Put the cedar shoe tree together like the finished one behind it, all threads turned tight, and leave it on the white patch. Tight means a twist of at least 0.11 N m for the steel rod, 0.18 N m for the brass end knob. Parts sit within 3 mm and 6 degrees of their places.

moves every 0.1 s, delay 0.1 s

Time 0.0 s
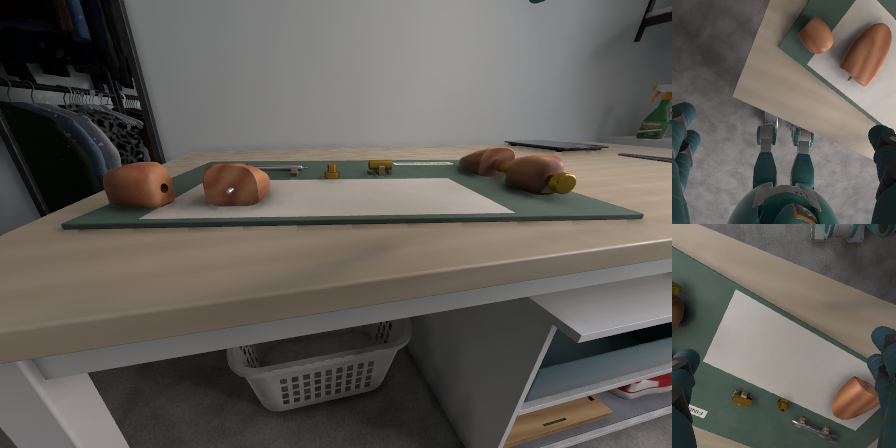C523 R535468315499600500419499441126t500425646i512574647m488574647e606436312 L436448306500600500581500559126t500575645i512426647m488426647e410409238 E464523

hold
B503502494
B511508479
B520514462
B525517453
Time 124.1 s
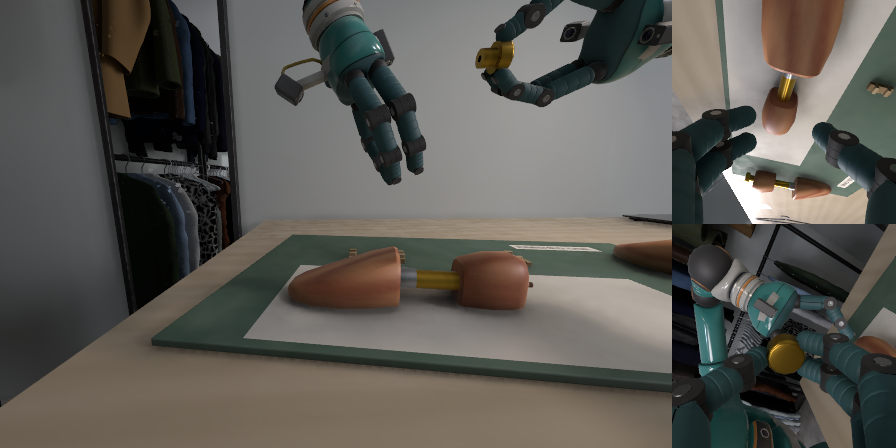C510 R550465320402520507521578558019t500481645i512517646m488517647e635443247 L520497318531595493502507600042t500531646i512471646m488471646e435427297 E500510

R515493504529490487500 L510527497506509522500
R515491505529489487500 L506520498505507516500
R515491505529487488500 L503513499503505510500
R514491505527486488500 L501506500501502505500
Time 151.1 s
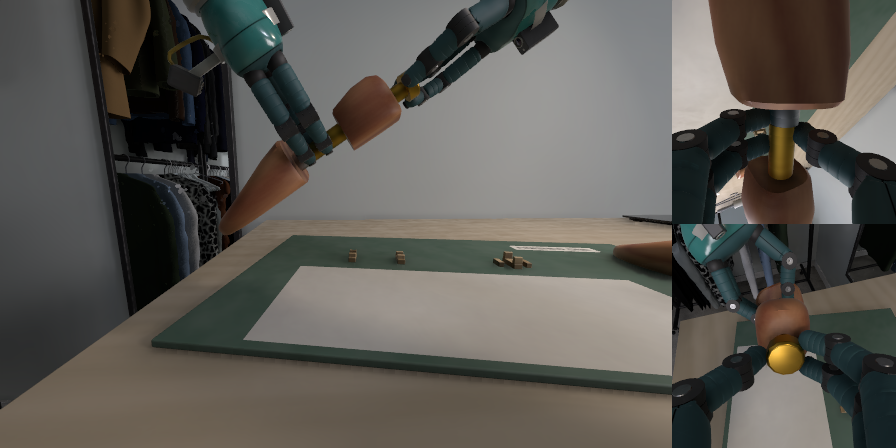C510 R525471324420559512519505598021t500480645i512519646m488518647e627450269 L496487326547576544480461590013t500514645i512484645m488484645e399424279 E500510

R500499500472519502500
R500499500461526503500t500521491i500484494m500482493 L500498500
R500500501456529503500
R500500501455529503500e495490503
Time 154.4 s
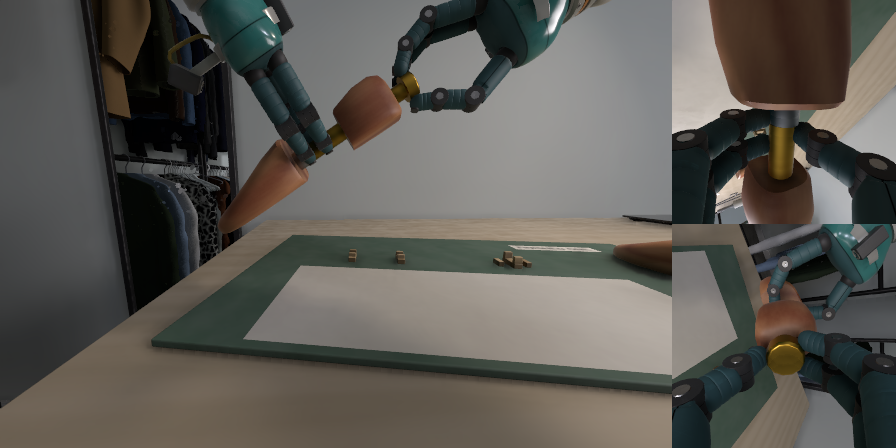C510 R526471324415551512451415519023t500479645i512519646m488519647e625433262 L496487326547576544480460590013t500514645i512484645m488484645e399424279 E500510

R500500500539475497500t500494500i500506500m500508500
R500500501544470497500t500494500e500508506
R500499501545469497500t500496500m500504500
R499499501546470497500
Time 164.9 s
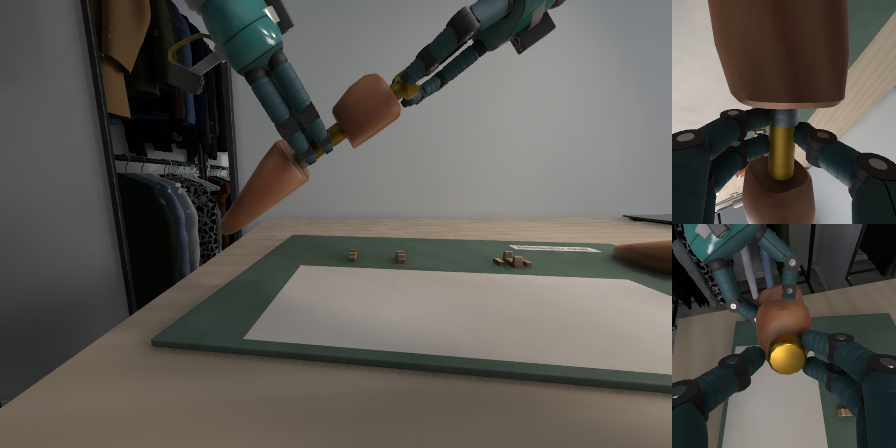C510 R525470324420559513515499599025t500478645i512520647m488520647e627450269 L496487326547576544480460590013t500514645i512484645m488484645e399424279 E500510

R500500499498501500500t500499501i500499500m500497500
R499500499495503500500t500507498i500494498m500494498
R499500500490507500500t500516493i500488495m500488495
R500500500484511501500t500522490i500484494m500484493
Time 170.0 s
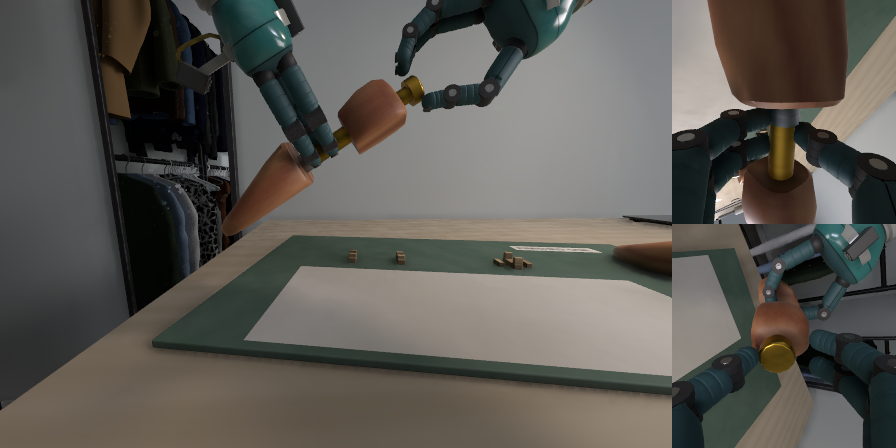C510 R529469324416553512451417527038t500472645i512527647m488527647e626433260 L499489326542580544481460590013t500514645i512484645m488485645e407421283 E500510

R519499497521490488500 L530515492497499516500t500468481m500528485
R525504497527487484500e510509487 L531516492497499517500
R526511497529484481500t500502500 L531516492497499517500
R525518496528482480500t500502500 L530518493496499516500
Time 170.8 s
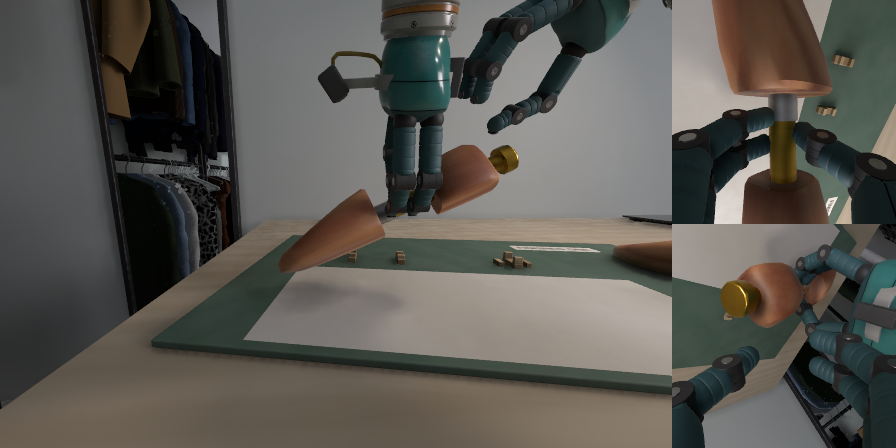C510 R549479321442577526425462446038t500472645i512527647m488527647e632438251 L524505319498593536497464593012t500514645i512485645m488485645e457423294 E500510

R516527496520477476500 L518527495499500504500
R515527495519475475500 L514527496
R514528495517475474500 L508522498
R513529495515475474500 L503515499
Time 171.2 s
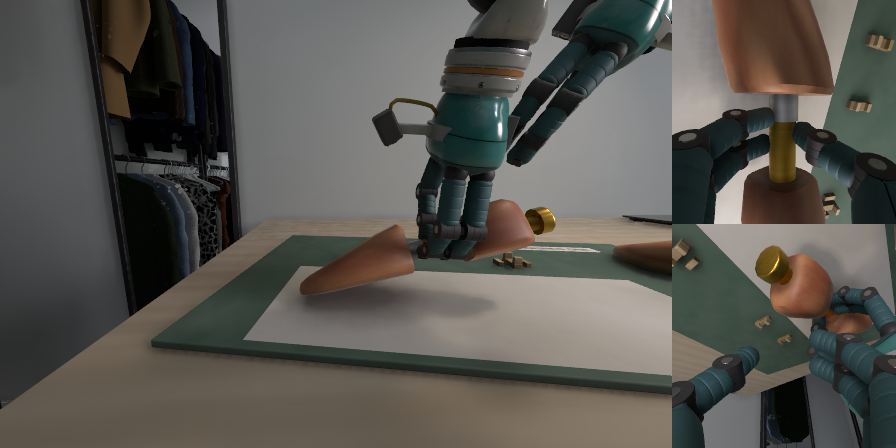C510 R556492319462586533445508417038t500472645i512527647m488527647e633439250 L531517317493594534499465594012t500514645i512486645m488484645e467430295 E500510

R511530494513474474500 L500511500i500520492m500530483
R510530492510473473500e495497510 L500509500
R508529491508474473500 L500507500i500518491m500516493e502502500
R505527491507475475500 L499508500t500484489i500514493m500512496e502501500
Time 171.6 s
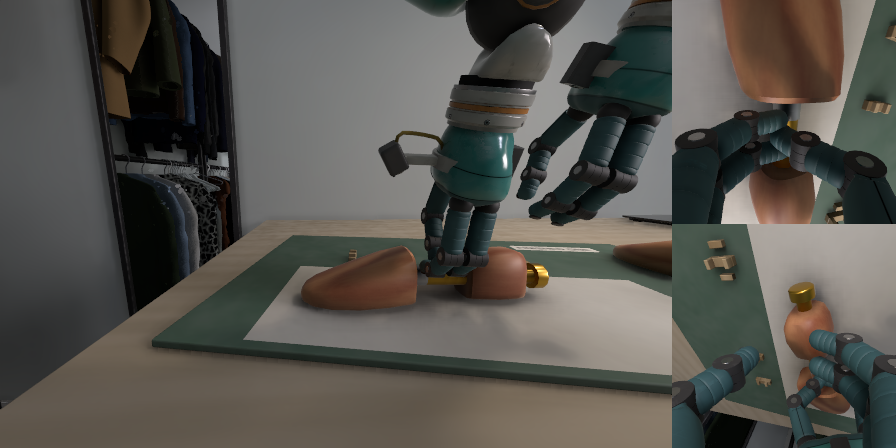C510 R562505317485591538492537408038t500472645i512527647m488527647e631438255 L531521317493594535498465594000t500498637i512496641m488498639e468432296 E500510

R503521493504481480500 L499508501t500512508i500489506m500490507
R501511497501491490500 Lt500510508m500493507
R499497502499503504500 L500500501t500508507m500494506
Lt500504503i500502500m500499501
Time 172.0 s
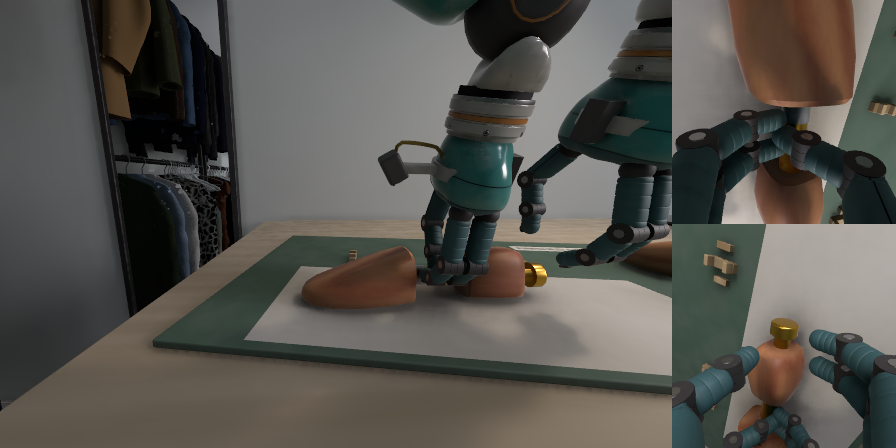C510 R563512314497591540521540411038t500472645i512527647m488527647e629438258 L531522317494594534498465594000t500500641i512489645m488491645e468432295 E500510

R500497501 Lt500488493i500517493m500513493
Lt500475482i500527487m500523487
Lt500474481i500525487m500524487
Lt500480486i500518490m500518490
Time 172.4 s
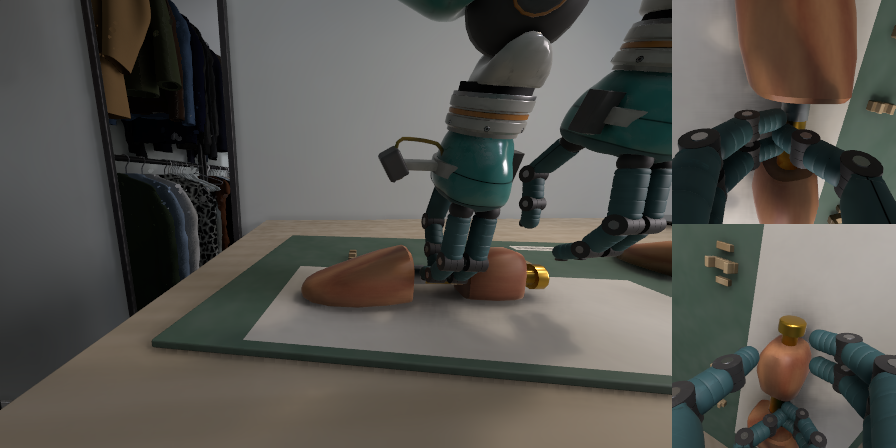C510 R563510315494591540515541410038t500472645i512527647m488527647e630438257 L531522317494594534498465594000t500497640i512496643m488495643e468432295 E500510

Lt500489492i500511494m500512494
Lt500494496i500506497m500507497
Lt500499499i500502500m500502500
L500497500t500505501i500497501m500497501
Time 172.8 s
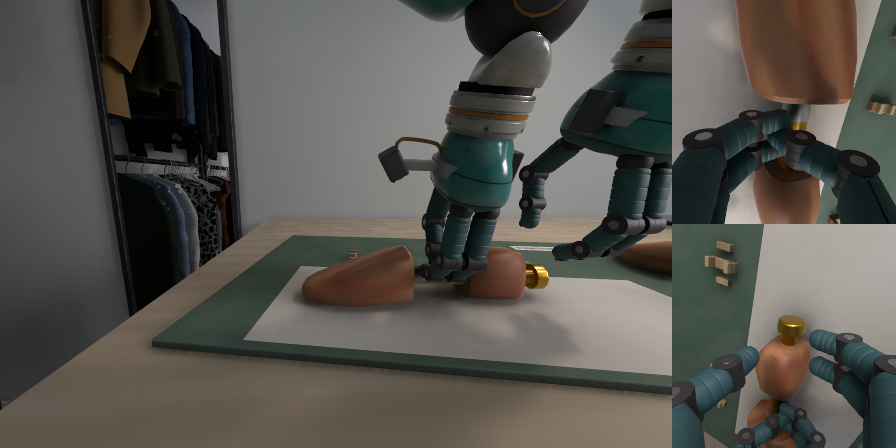C510 R563510315494591540515541410038t500472645i512527647m488527647e630438257 L531522317494594534498465594000t500497640i512496643m488496644e468432295 E500510

L500493500t500525505i500479504m500480504
L500488500t500544505i500464504m500464503
L500484500t500547504i500460503m500460502
L500486500i500471500
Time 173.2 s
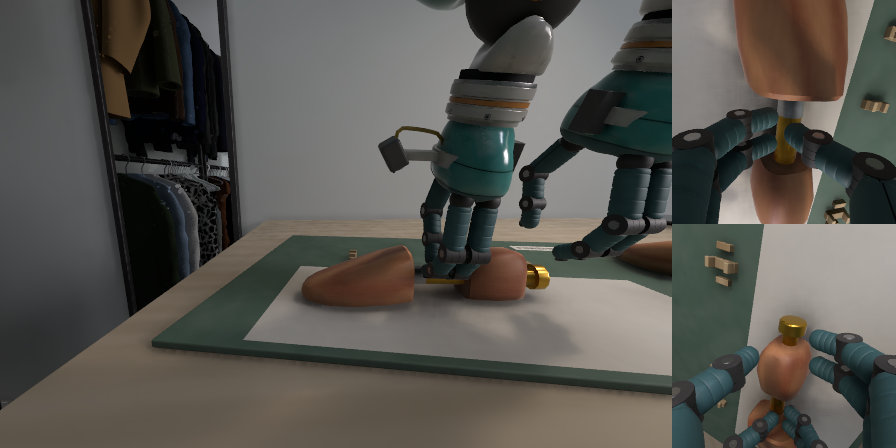C510 R563510315494591540515541410038t500472645i512527647m488527647e630438257 L531518317494594535498465594035t500526645i512474648m488474648e467429295 E500510

L500492500t500515499i500485499
L500496500t500504500m500495499
L500496500i500499499
L500495500499504501500
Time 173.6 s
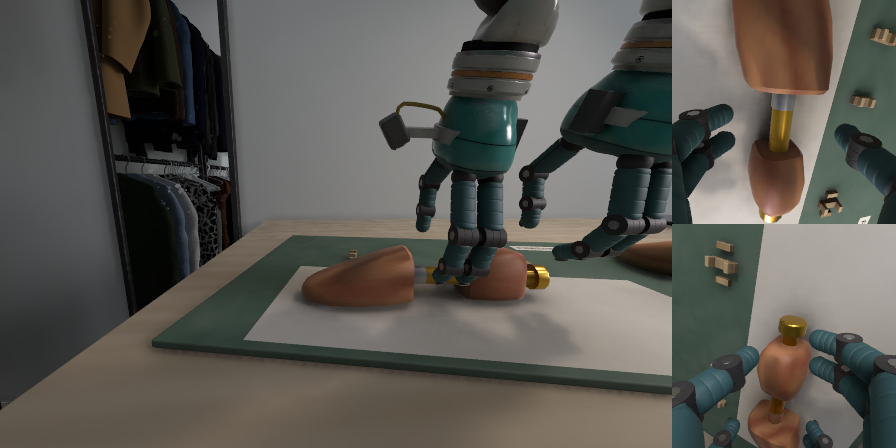C510 R563510315494591540515541410038t500472645i512527647m488527647e630438257 L531514317494594534498465594078t500548645i512453647m488453647e466428294 E500510

L500494501498510503500
L500494501495519506500t500499500m500501500
L501495501492528508500
L501495502491533508500
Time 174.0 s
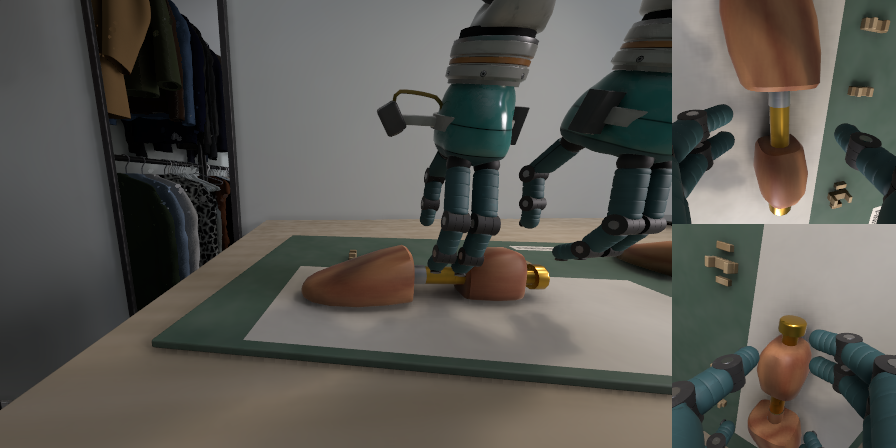C510 R563510315494591540515541410038t500472645i512527647m488527647e630438257 L531512317494595530520471594077t500548645i512454647m488454647e464429296 E500510

L500495502490535508500
L500494503491536507500
L501495503491537506500
L501496504491538505500
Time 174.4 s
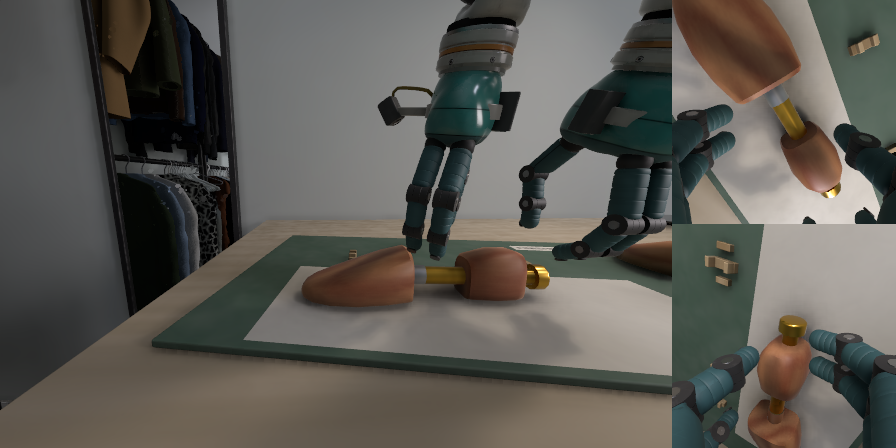C510 R563510315494591540515541410038t500472645i512527647m488527647e630438257 L532510318496598519568489573076t500547645i512454647m488454647e461434298 E500510

L501498505491538504500
L502501506491537503500
L502503505492536501500e500512504
L502503504493531500500
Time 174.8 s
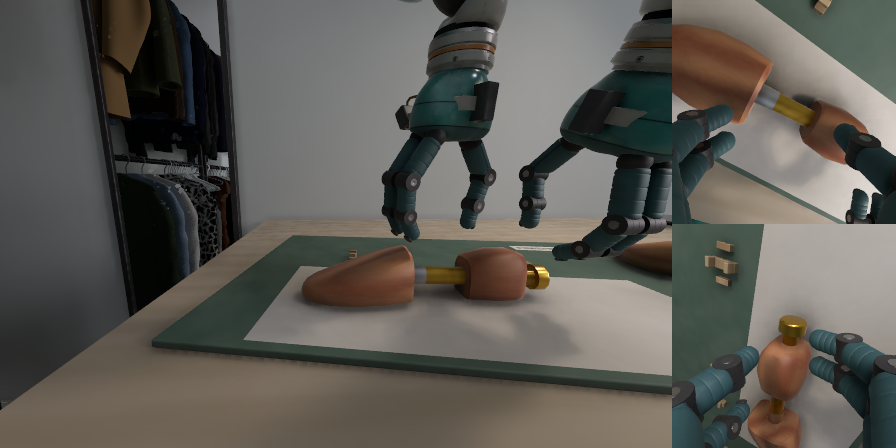C510 R563510315494591540515541410038t500472645i512527647m488527647e630438257 L532509320498600506596500526076t500547645i512454647m488454647e461440301 E500510

L501503504495523500500
L501504503497514500500
L501503501
L501504501
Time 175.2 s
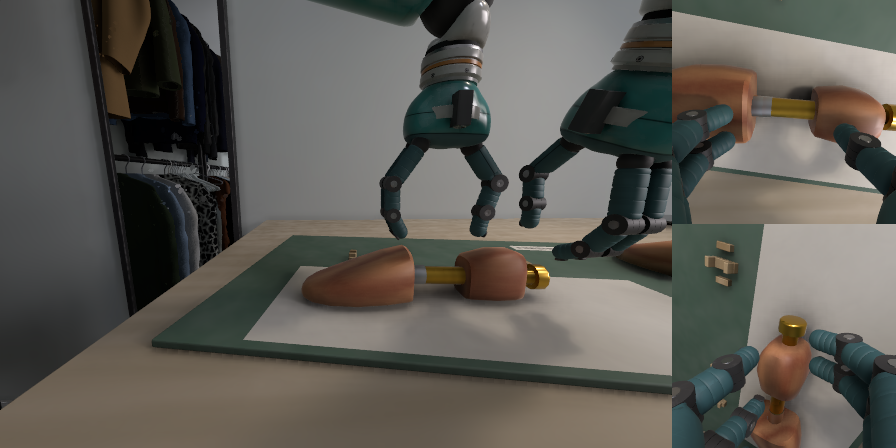C510 R563510315494591540515541410038t500472645i512527647m488527647e630438257 L533511321499600500600501497076t500547645i512454647m488454647e461443302 E500510

L501506500
L500509500
L500509500
L500509500
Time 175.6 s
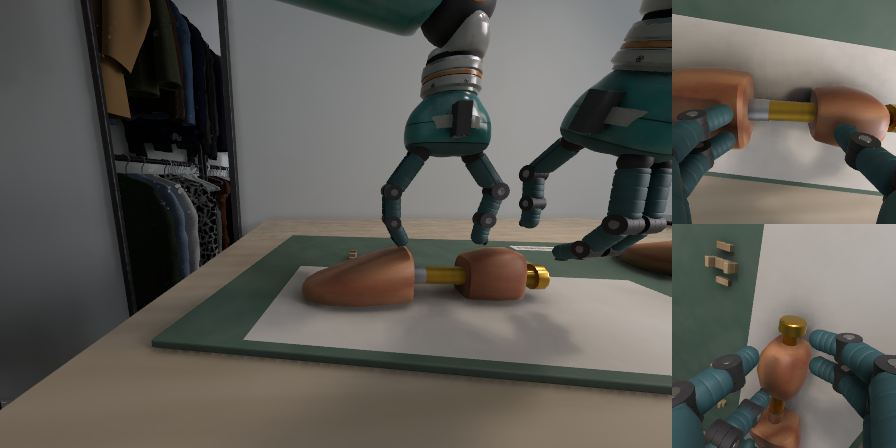C510 R563510315494591540515541410038t500472645i512527647m488527647e630438257 L533514321499600500600501497076t500547645i512454647m488454647e461445302 E500510

L500508500
L499509500
L499511500
Lt500500501
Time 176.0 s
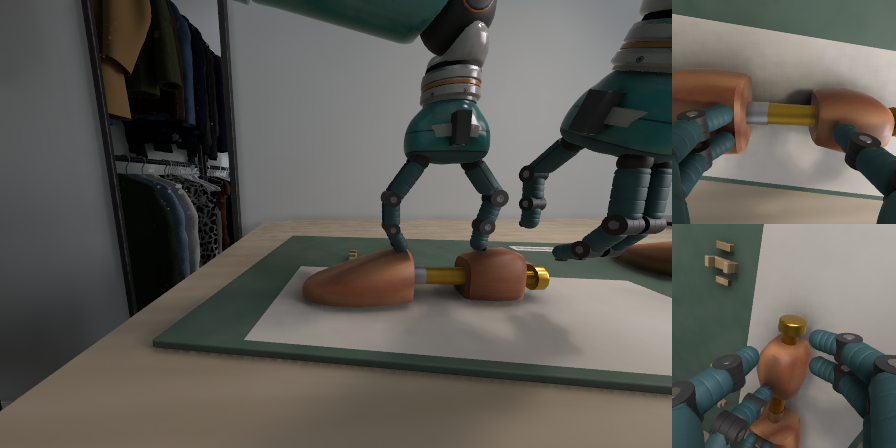C510 R563510315494591540515541410038t500472645i512527647m488527647e630438258 L533514321499600500600501497077t500547645i512453646m488453646e462446302 E500510

Li500501500
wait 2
R501504501501500499500i500499500
R502508502502499498500t500505499i500496499m500496499 L500512500
R502514503503499497500t500502500i500498500m500498500 Li500501501m500502502
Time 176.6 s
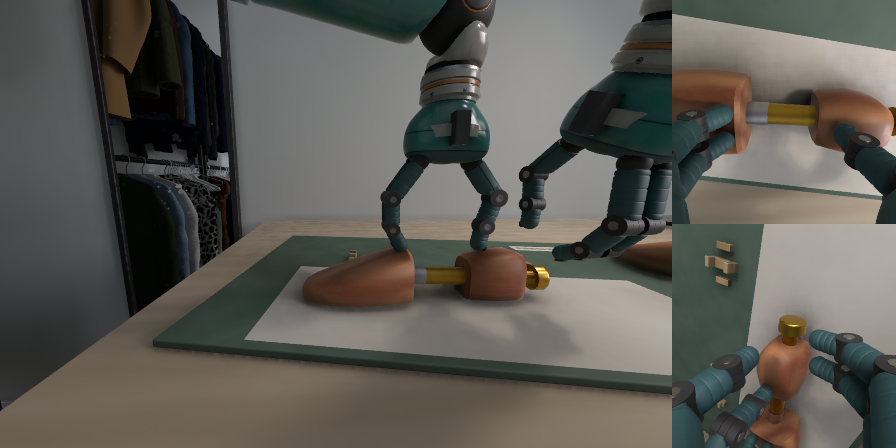C510 R563511315495591541515541410038t500472645i512527647m488527647e630439258 L533514321500600500600500497076t500547645i512453646m488453646e461446302 E500510

R502518505504499496500t500506499i500495499m500495499 Lt500501501
R502520506504498496500t500499500i500500501m500500501 Li500502501
R502519507504498496500i500501500 L499513500
R501515506503499496500 Lm500503501
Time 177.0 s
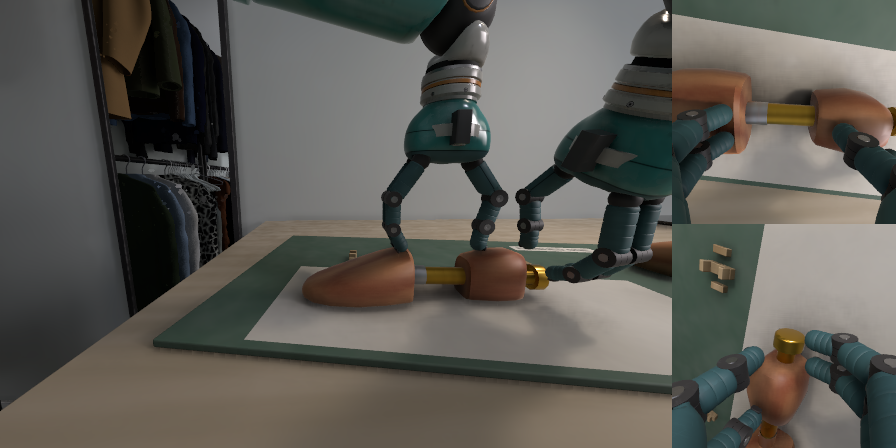C510 R564519317499589546520545413031t500476645i512524647m488524646e628441263 L533514321499600500600501497076t500546646i512453647m488453647e462446302 E500510

R500510505502499497500i500501500 Li500502500
R501505503e496497504
R501502502e498497501
Lm500503501
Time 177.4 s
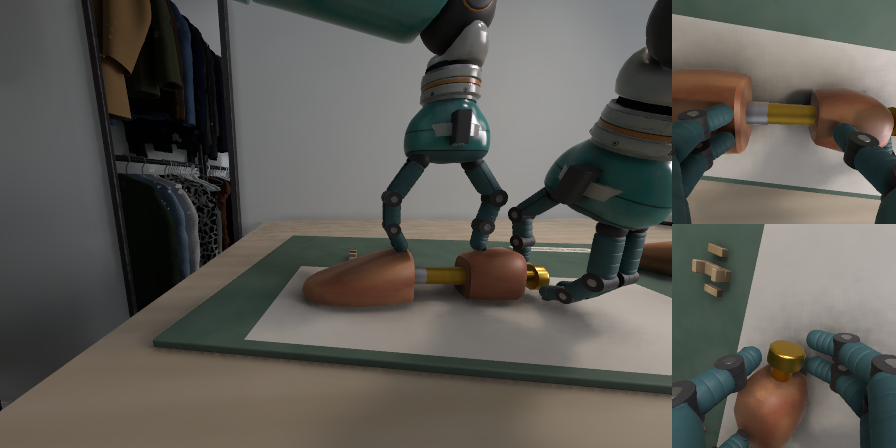C510 R564522318502587549523547415034t500474645i512525647m488525647e626441266 L533514321499600500600501497076t500547646i512454647m488453647e462446302 E500510

hold
Lt500502500
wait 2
R501501502 Lm500503501
Li500502499
Lt500501500
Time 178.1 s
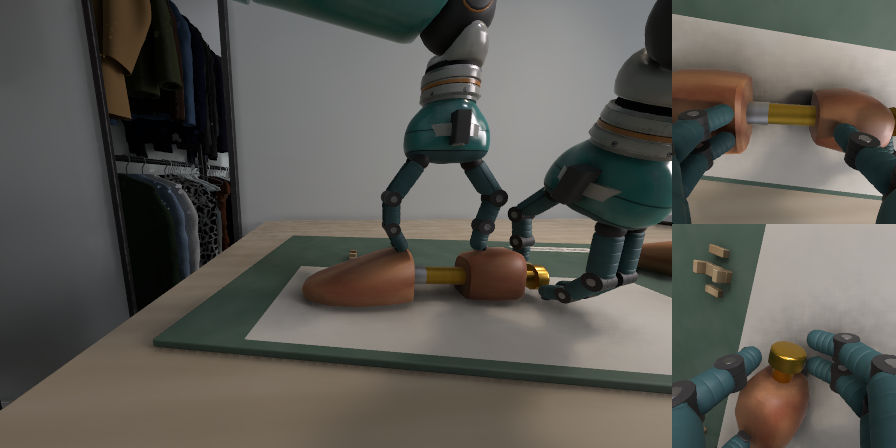C510 R564522319502587549523547415034t500474645i512525647m488525647e626441266 L533514321499600500600501497076t500547645i512455646m488454646e462446302 E500510

hold
Li500501500
Rt500507501i500491500m500490500
Rt500511501i500488500m500487500
Rt500511501i500488500m500492500 Li500500501
Rt500502499i500499499m500496498
Rt500515491i500491494m500484492 Li500499501
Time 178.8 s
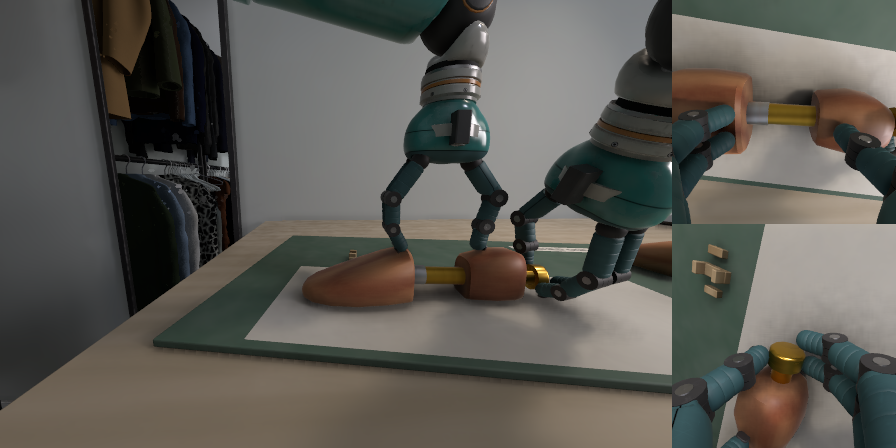C510 R564522319502587549523547415020t500481647i512515647m488521649e626441266 L533514321499600500600501497076t500547645i512455646m488454646e462446302 E500510

Rt500527483i500482490m500473487
Rt500530481i500480489m500471485 Lt500501501
R501500501499500500500t500530481i500484491m500467483 Lm500504501
R501500501497500500500t500529482i500492496m500464482
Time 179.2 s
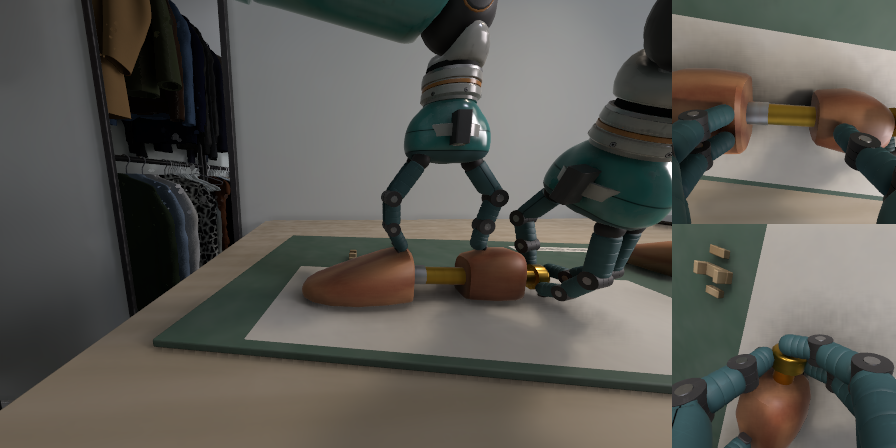C510 R564522319502587549523547415008t500486642i512499637m488522647e626441266 L533514321499600500600501497076t500547645i512454647m488454646e462445302 E500510

R501501501494501500500t500530482i500496500m500458479 Li500499500
R501501501490501500500t500529483i500495499m500459479
R502500502485500500500t500528484
R502501503481500501500t500528484i500494497m500457478
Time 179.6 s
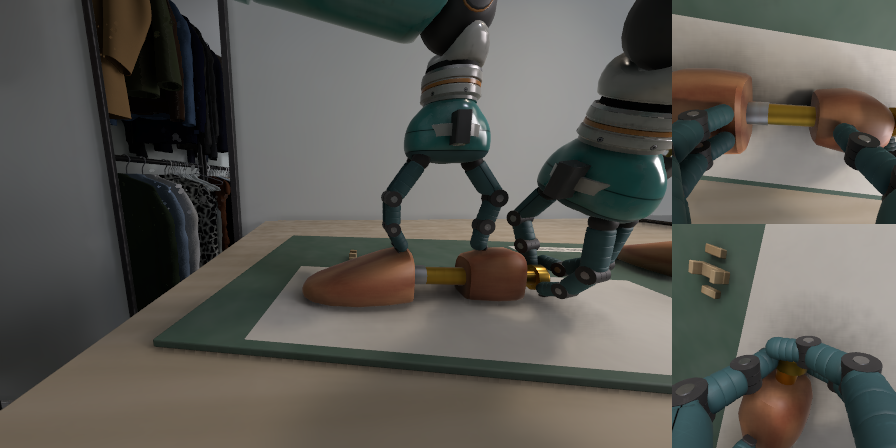C510 R564522320502592539523537410004t500488641i512495637m488524648e624439268 L533514321499600500600501497076t500547646i512454647m488454646e462446302 E500510

R501501503481500501500
R501501504481500500500
R502501504480500500500
R501501504480501501500
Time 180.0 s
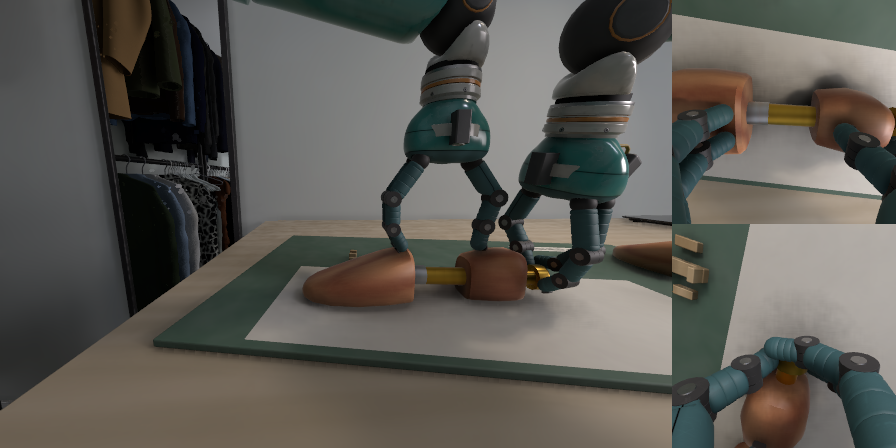C510 R564522320501599512523511403004t500488642i512495637m488524648e619438274 L533514321499600500600501497076t500547646i512454647m488454646e462446302 E500510

R501501504481501501500e484500518
R501501504481500500500t500527485
R501502504481500500500
R501502504481500501500t500526486i500495498 Lm500504502
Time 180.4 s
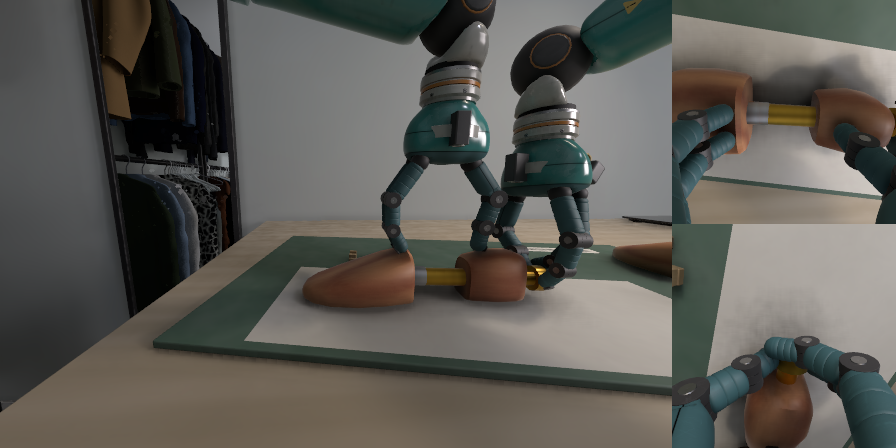C510 R564523321500599483522484404004t500488642i512495637m488524648e612440282 L533515321499600500600501497076t500547646i512454647m488454646e462446302 E500510

R501502504481500501500
R501502504481500501500t500525486i500496498m500458478
R501502504481500501500t500525487i500497498m500458479
R501503504481500500500t500523488i500498499m500459480
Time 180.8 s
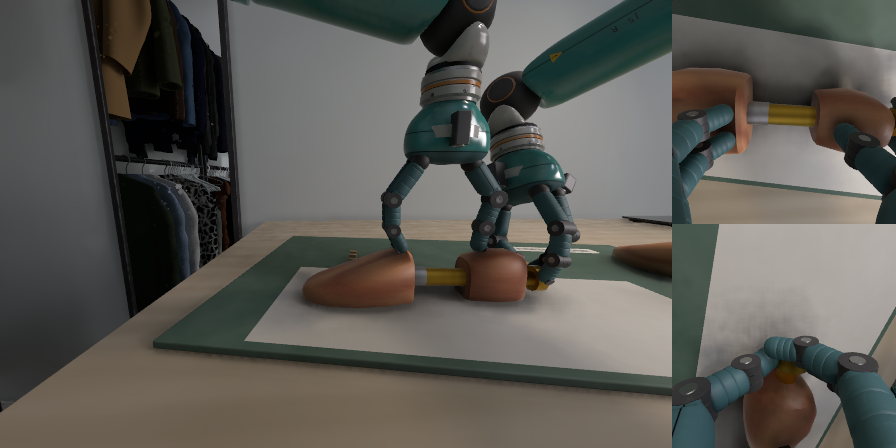C510 R564523321497590456523458412004t500488643i512494638m488524648e604446291 L533515321499600500600501497076t500547646i512454647m488454647e462446302 E500510

R501503504482500500500t500523489m500460481
R501503504484500500500t500522489i500499499m500461481
R501503504487500500500t500521490i500499500m500462482
R501502503492500500500t500519491i500501500m500463482
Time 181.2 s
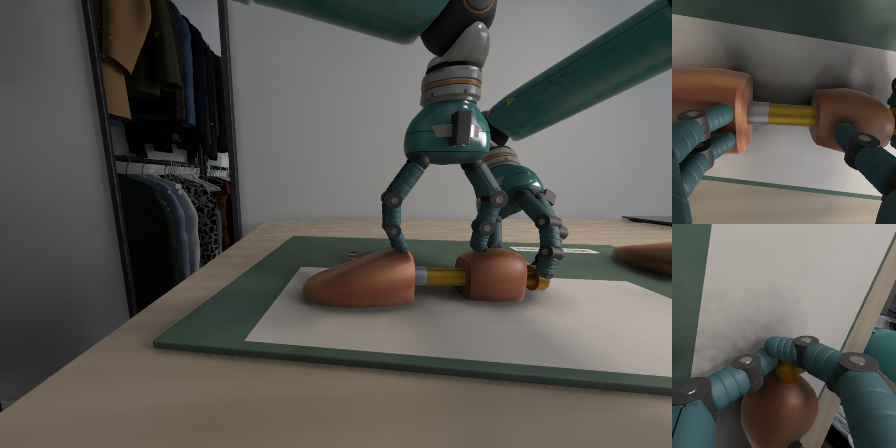C510 R564524322497577437523439424005t500487643i512495638m488523648e596453297 L533515321499600500600501497076t500547646i512454647m488454647e462446302 E500510

Rt500518492i500501501m500464483
Rt500516493i500502501m500465484 Lt500501500
Ri500502501 Lt500500499m500503501
Rt500515493i500503501m500466484 Lt500499500
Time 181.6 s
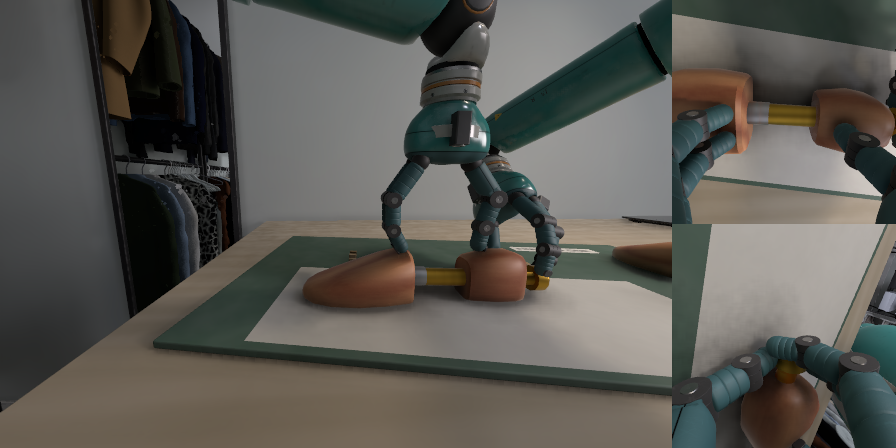C510 R564524322497573431524434429006t500487644i512496639m488523648e593456299 L533515321499600500600501497076t500547646i512454647m488454647e462446302 E500510

Rt500508497i500501501m500482494 Lt500499500
Rt500501500i500499500m500500501 Lt500500501
R501501502499500500500t500499500i500501500m500501500 Lt500500501
Rt500497500i500502500m500502500
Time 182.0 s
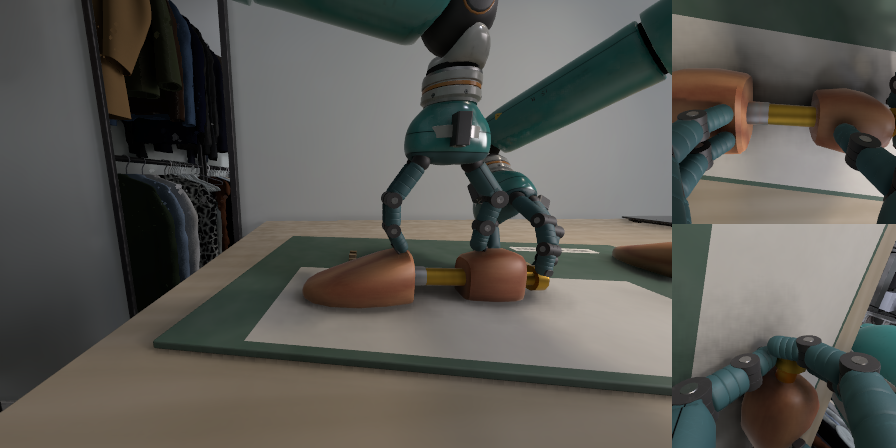C510 R565524322497573432524434429008t500486644i512496639m488525649e593456299 L533515321499600500600501497076t500547645i512454647m488454647e462446302 E500510

Rt500496500i500504501m500503499
Rt500491500i500515503m500505498
Rt500492501i500520506m500503498
Ri500520506m500499499 Lm500504501
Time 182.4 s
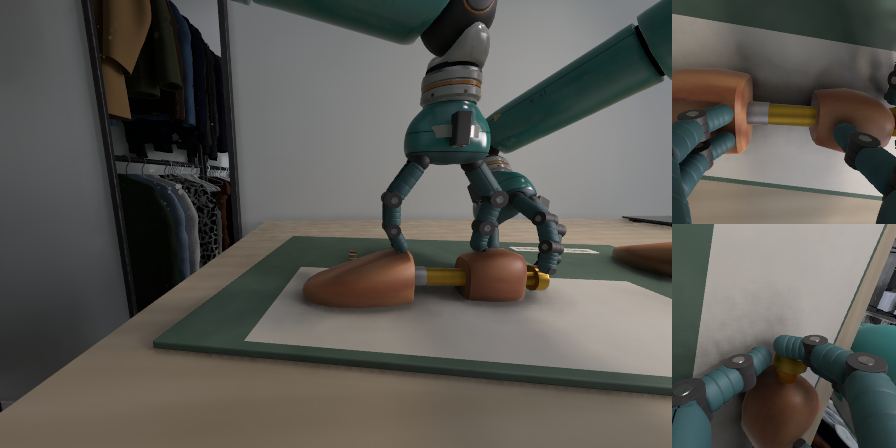C510 R565524322497572431524433429022t500479644i512508641m488529648e593456299 L533515321499600500600501497076t500547645i512454647m488454647e462446302 E500510

Rt500496501i500515504m500495499
Rt500495501i500509502
Rt500494501i500505501
R500501500506500500500t500492502i500504501m500499500
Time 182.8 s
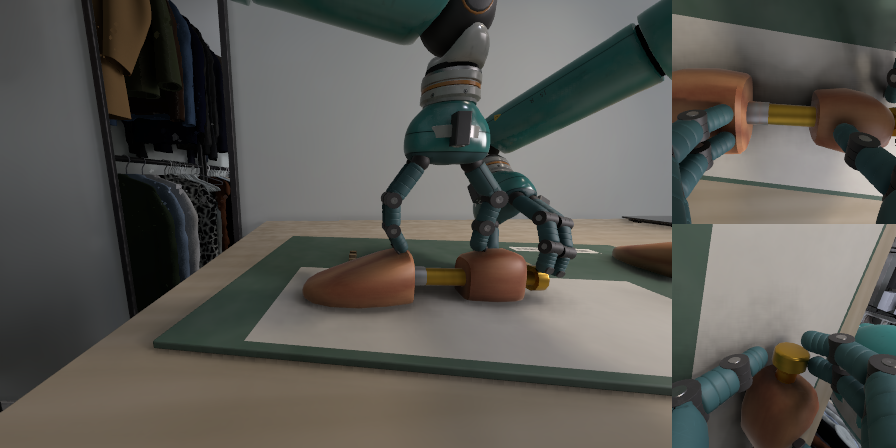C510 R565524322497572431524433429028t500479644i512522646m488526647e593456299 L533515321499600500600501497076t500547645i512454647m488454646e462446302 E500510

R500500499516500499500t500491502e520476486 Le499506501
R501499497525500499500t500491502
R501499496532501499500t500491502
R501499495536501499500
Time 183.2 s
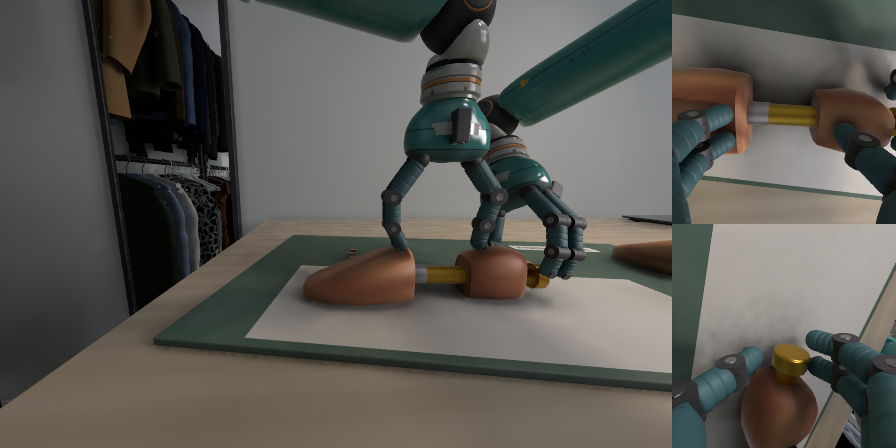C510 R565523322499591459522461411036t500472646i512524646m488526647e605443289 L533514321499600500600501497076t500547645i512454647m488454646e462445302 E500510

R501499494537500499500t500498500m500498499
R500499494537500499500t500503499
R500500494536500499500t500505499
R500501494534499500500e523499471
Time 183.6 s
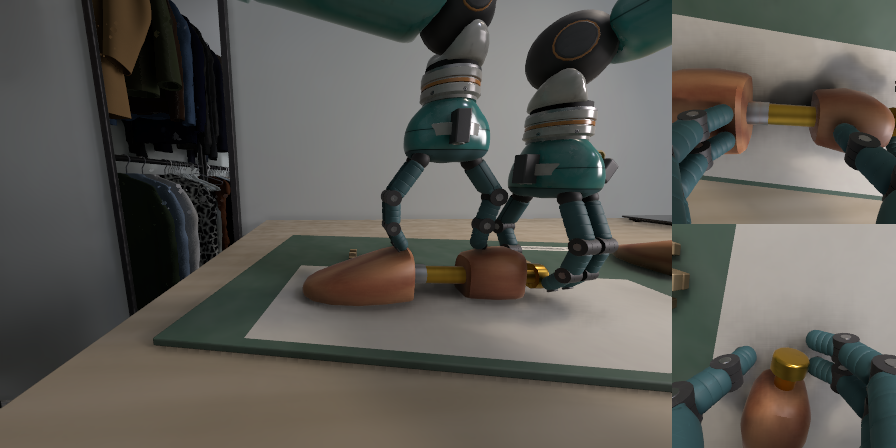C510 R565523320501599514522513403036t500471646i512525646m488525646e620437273 L533514321499600500600501497076t500547645i512454647m488454646e462445302 E500510

R499502495530499500500 Lt500499501
R499501496525500500500
R500501498515500500500m500500501
hold
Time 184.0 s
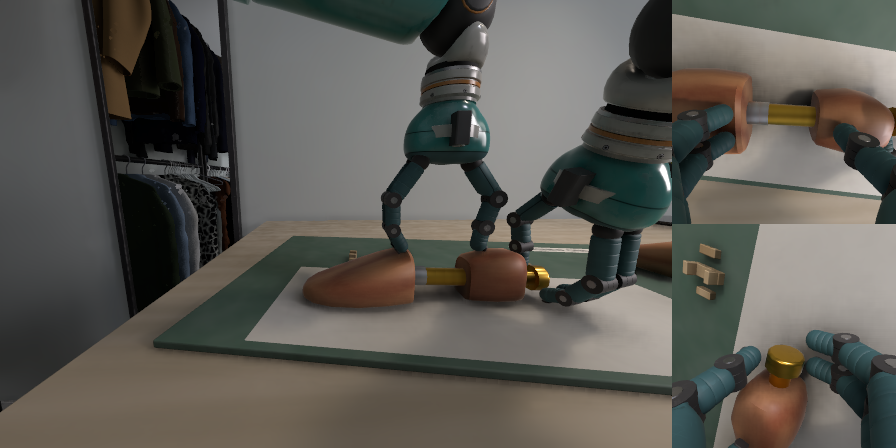C510 R564523319502588548523546414034t500474646i512525646m488525646e626440266 L533514321500600500600500497076t500547646i512454647m488454646e462445302 E500510

hold
hold
Rt500504500i500496500m500495500
Rt500512500i500489501m500488500
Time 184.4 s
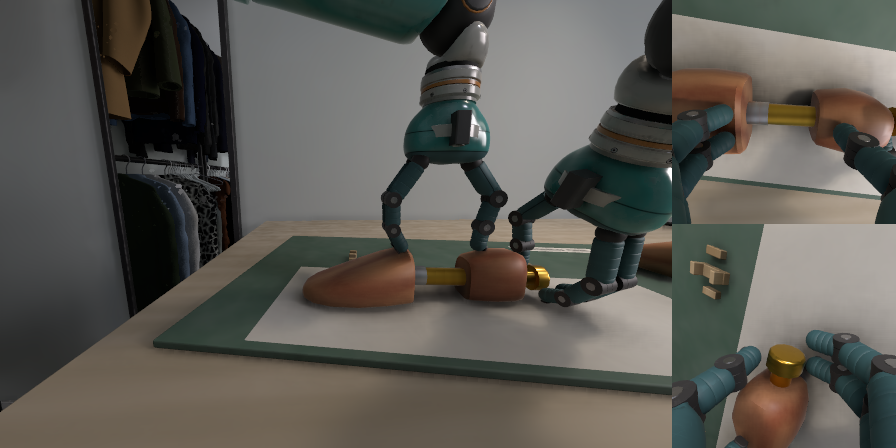C510 R565523319502587549523547415033t500474646i512524646m488524647e626440266 L533514321500600500600500497076t500547646i512454647m488454646e462445302 E500510

Rt500512500i500489500
Rt500504498i500498499m500496498
Rt500516491i500490494m500484492
Rt500529483i500482490m500474487
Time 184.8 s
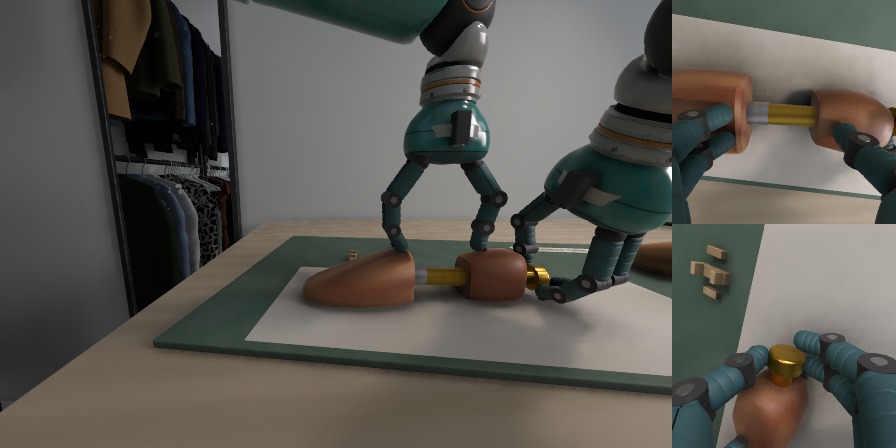C510 R565523319502587548523547415020t500481645i512515645m488520647e626440266 L533514321500600500600500497076t500547646i512454647m488454646e462445302 E500510

Rt500523489i500487494m500478491 Lt500500499
R500500500499500500500t500517493i500495499m500479493 Lt500500499
R500501500496500500500t500519491i500499501m500474490
R501501501492500500500t500523488i500496499m500471488 Lt500500501
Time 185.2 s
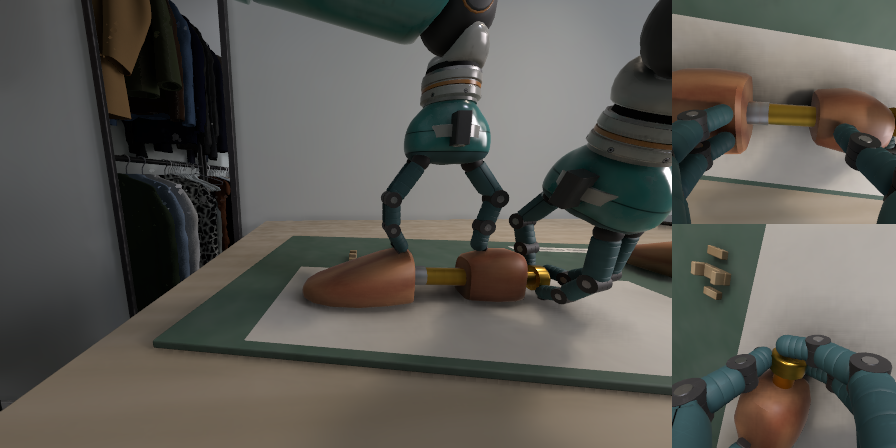C510 R565523319502588547523545414012t500484644i512503640m488522647e626440266 L533515321499600500600501497077t500547645i512454647m488454646e462445302 E500510

R501501502487500500500t500527485i500492496m500468485 Lm500505502
R501501502483500500500t500530483i500491495m500465483
R501501502481501501500t500532481i500491495m500462481e489491510 Lt500499501
R501501502481501501500t500532480i500495497m500461480
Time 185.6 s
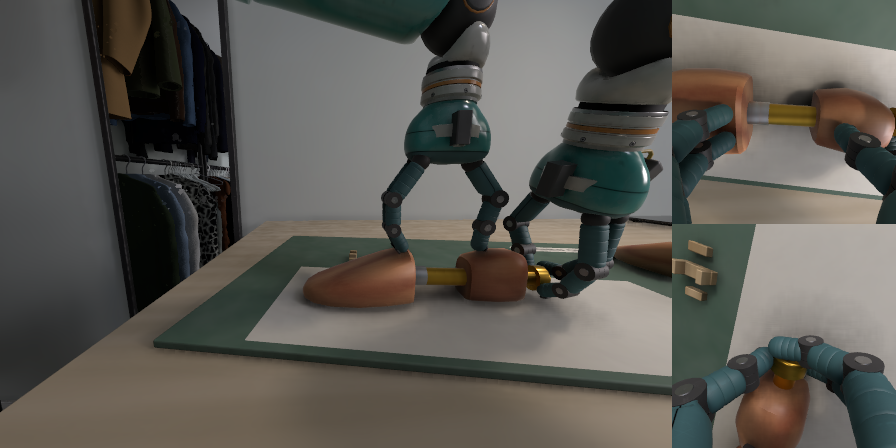C510 R565523320501597526522525406006t500485643i512495636m488522647e622437270 L533514321499600500600501497076t500547645i512454647m488454647e462445302 E500510

R501501502481500500500t500532480i500495498m500459479
R501501502481500500500t500532481
R501501502481500501500
R501501502481500501500
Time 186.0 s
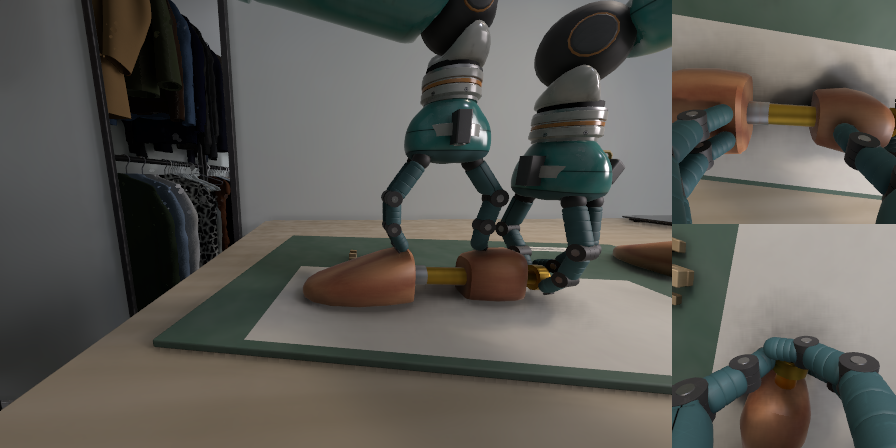C510 R565523320500600499522499402005t500487643i512494637m488523648e617437276 L533514321499600500600501497076t500547646i512454647m488454647e462445302 E500510

R501502502481500500500t500530483
R501502502481500500500
R501502502480500501500t500528484i500497498
R501502502480500501500 Lm500504501
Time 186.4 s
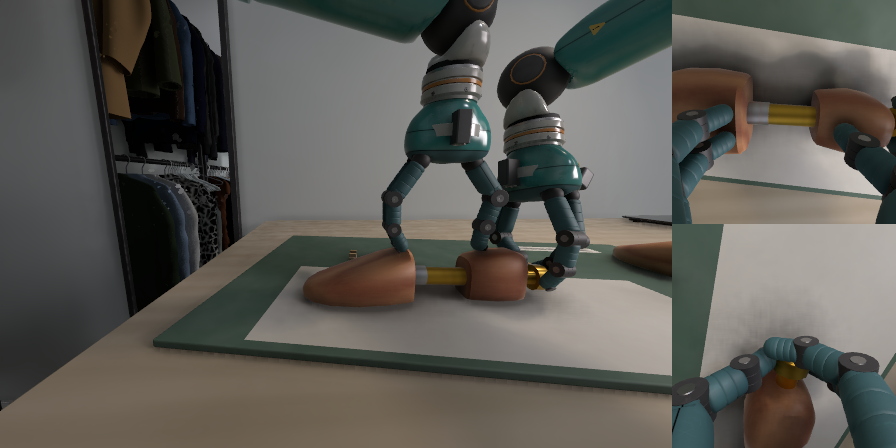C510 R565524321499596472522473406005t500487643i512494637m488524648e610441285 L533514321499600500600501497076t500547646i512454647m488454647e462445302 E500510

R501502501481500500500t500527485i500498499m500459479e479511520
R500502501482500500500
R500502501484500500500t500526486i500499499
R500501500488500501500 Lt500499500
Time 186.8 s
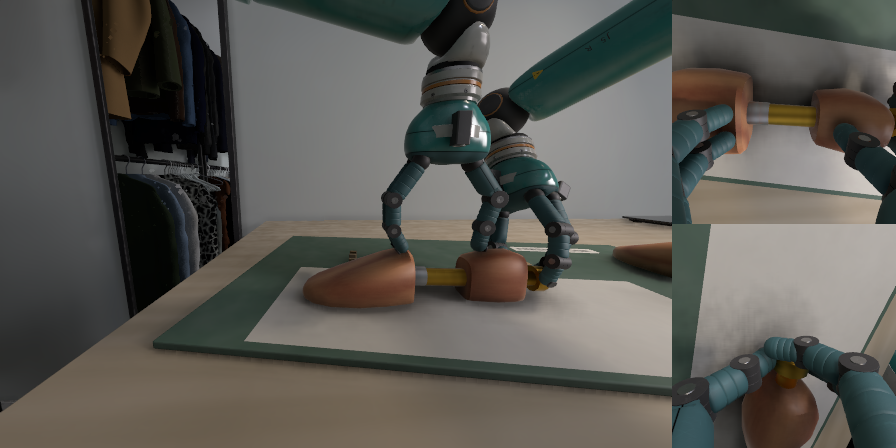C510 R565525321498586449522451416005t500487643i512495637m488524648e601446292 L533515321499600500600501497076t500547646i512454647m488454647e462445302 E500510

R500501500493500501500t500525487i500499499m500459479
Rt500524488i500499500
hold
hold
Rt500513495i500499500m500477492
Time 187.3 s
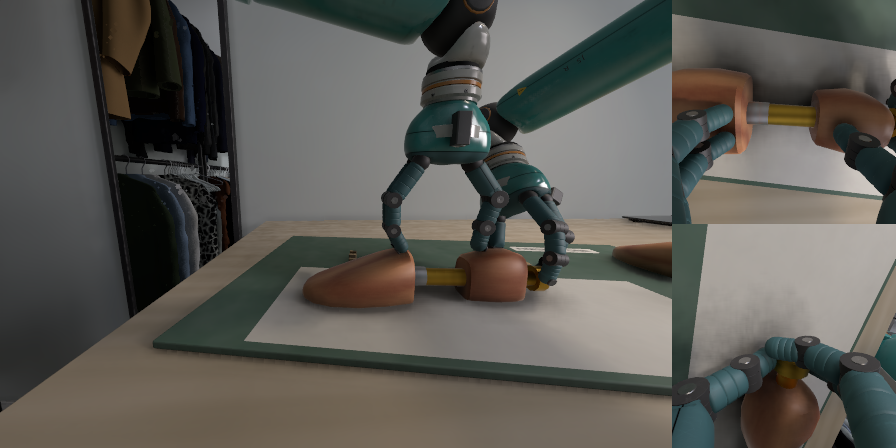C510 R565525321497583445523447418007t500486643i512495637m488525649e600448294 L533515321499600500600501497076t500547645i512454647m488454647e462445302 E500510

Rt500500499i500500499m500499500
Rt500499500i500502500m500501500
Rt500498500i500503501m500503500 Lm500505501
Rt500497500i500505501m500504499
R500501500499500500500t500493501i500516505m500504499 Lt500499501
Rt500490502i500525508m500500499
Rt500491502i500530508m500497498
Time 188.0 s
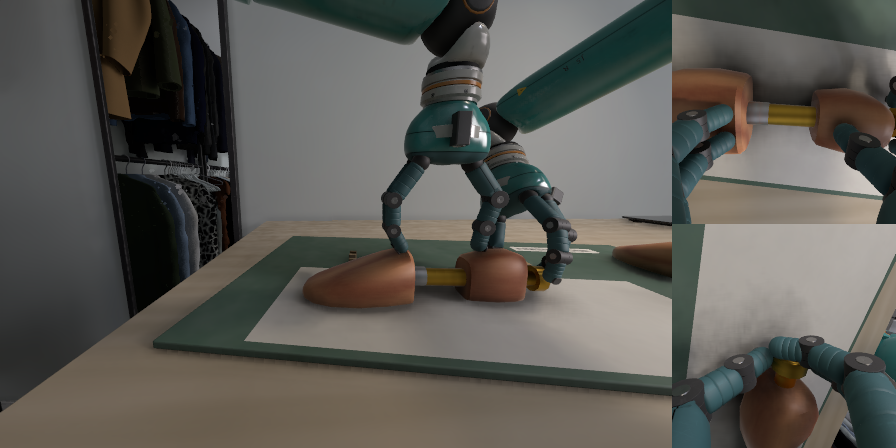C510 R565524321497583444523446419019t500481643i512503639m488529648e600448294 L533515321499600500600501497076t500547645i512454647m488454646e462446302 E500510

Rt500496501i500517505m500496498
R500501501t500495502i500506502m500496499 Lt500498501
R500501501501500500500t500494502i500501501m500499500
R500500500511500499500t500493502
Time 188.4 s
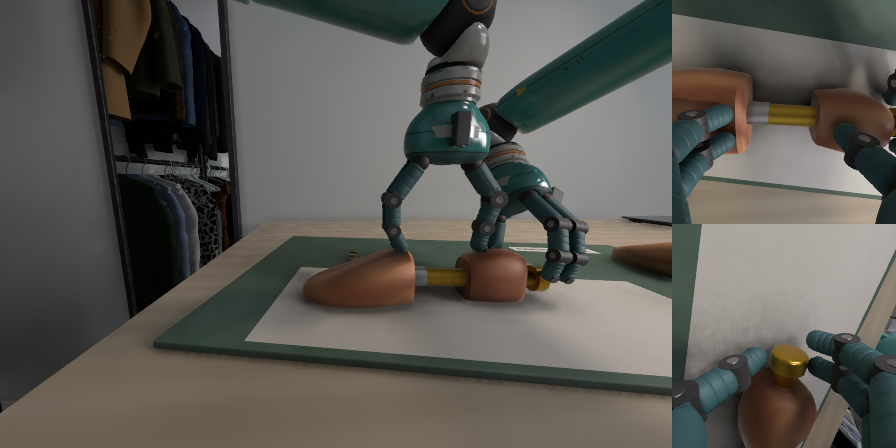C510 R565524321497583444523446419030t500478644i512525646m488525647e600448294 L533515321499600500600501497076t500547646i512454647m488454646e462446302 E500510

R501500498524500499500t500492502
R502499496533500499500t500492502
R502498495538501499500e534475460
R500498495538501499500t500501500e531482461 Lt500499500
